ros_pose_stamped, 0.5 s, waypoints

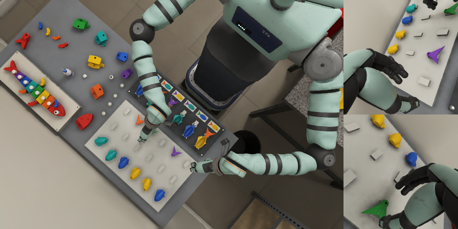R 630 -55 854, -1 -1 -100, 100 1 -1, 48, tips 13 9 105, 20 70 105, 5 69 106. L 577 188 920, 0 0 -100, -87 49 0, 33, tips 13 -16 105, 20 -62 106, 5 -62 105. Base. Camera 569 23 1838, -7 -6 -100, -67 74 0
right_pose: {position: {x: 0.6303, y: -0.0547, z: 0.8538}, orientation: {x: 0.702, y: 0.712, z: -0.009, w: 0.000}}
right_gripper: {position: 0.0479}
right_thumb: {thumb_x: 0.0131, thumb_y: 0.0090, thumb_z: 0.1049}
right_index: {index_x: 0.0198, index_y: 0.0698, index_z: 0.1053}
right_middle: {middle_x: 0.0051, middle_y: 0.0694, middle_z: 0.1055}
left_pose: {position: {x: 0.5769, y: 0.1883, z: 0.9203}, orientation: {x: -0.505, y: 0.863, z: 0.001, w: 0.001}}
left_gripper: {position: 0.0329}
left_thumb: {thumb_x: 0.0128, thumb_y: -0.0164, thumb_z: 0.1048}
left_index: {index_x: 0.0201, index_y: -0.0621, index_z: 0.1055}
left_middle: {middle_x: 0.0054, middle_y: -0.0618, middle_z: 0.1053}
base: {forward: 0.0000, left: 0.0000, turn_left: 0.000}

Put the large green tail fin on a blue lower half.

right_pose: {position: {x: 0.6295, y: -0.0541, z: 0.8291}, orientation: {x: 0.702, y: 0.712, z: 0.002, w: -0.004}}
right_gripper: {position: 0.0319}
right_thumb: {thumb_x: 0.0122, thumb_y: 0.0169, thumb_z: 0.1050}
right_index: {index_x: 0.0198, index_y: 0.0606, index_z: 0.1053}
right_middle: {middle_x: 0.0050, middle_y: 0.0592, middle_z: 0.1056}
left_pose: {position: {x: 0.5768, y: 0.1885, z: 0.9202}, orientation: {x: -0.505, y: 0.863, z: 0.001, w: 0.001}}
left_thumb: {thumb_x: 0.0126, thumb_y: -0.0161, thumb_z: 0.1048}
left_index: {index_x: 0.0201, index_y: -0.0623, index_z: 0.1055}
left_middle: {middle_x: 0.0053, middle_y: -0.0615, middle_z: 0.1052}
base: {forward: 0.0001, left: 0.0000, turn_left: 0.000}
